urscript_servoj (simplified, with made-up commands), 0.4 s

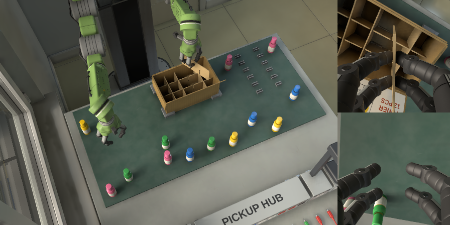R joints 11 17 37 49 133 130 17, 586 -292 155, 0 0 -100, -26 96 0, 31, tips 19 -23 146, 18 23 147, -18 23 146, -18 -24 147. L joints -10 -31 71 78 105 164 52, 415 141 215, 0 1 -100, -45 89 0, 0, tips 18 6 145, 18 -6 145, -18 -6 146, -18 7 146. Torso joints 816. Base. Camera 1333 -285 1647, -45 15 -88, 39 92 -4
right: servoj([0.1837, 0.2996, 0.6433, 0.8624, 2.3217, 2.2654, 0.3024])
right: rq_move(193)
right: set_thumb([0.019, -0.023, 0.146])
right: set_index([0.018, 0.023, 0.147])
right: set_middle([-0.018, 0.023, 0.146])
right: set_ring([-0.018, -0.024, 0.147])
left: servoj([-0.1699, -0.5375, 1.2474, 1.3559, 1.8346, 2.8656, 0.9014])
left: rq_move(255)
left: set_thumb([0.018, 0.006, 0.145])
left: set_index([0.018, -0.006, 0.145])
left: set_middle([-0.018, -0.006, 0.146])
left: set_ring([-0.018, 0.007, 0.146])
set_torso([0.816])
set_base([0.000, 0.000, 0.0000])

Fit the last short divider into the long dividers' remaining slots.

right: rq_move(192)
right: set_index([0.018, 0.023, 0.146])
right: set_ring([-0.018, -0.024, 0.146])
left: servoj([-0.2252, -0.5019, 1.1460, 1.4115, 1.8759, 2.8240, 0.9237])
left: set_thumb([0.018, -0.015, 0.133])
left: set_index([0.018, 0.024, 0.126])
left: set_middle([-0.018, 0.026, 0.124])
left: set_ring([-0.018, -0.025, 0.125])
